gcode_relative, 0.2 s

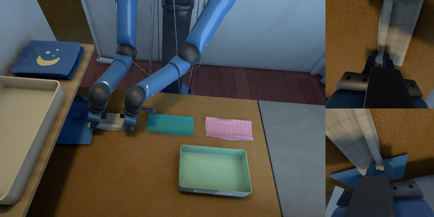R 532 -336 36, 8 -31 -95, 100 2 8, 26. L 521 -180 23, 6 -22 -97, -100 -2 -5, 27. Base. Camera 968 6 862, -55 -4 -83, -9 100 2

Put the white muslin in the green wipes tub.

T1 G91 G1 X-4.0 Y0.5 Z15.9 A-0.7 B0.8 C-0.3 S26.4
T2 G91 G1 X-3.8 Y-0.1 Z16.3 A0.3 B0.0 C-0.2 S26.5
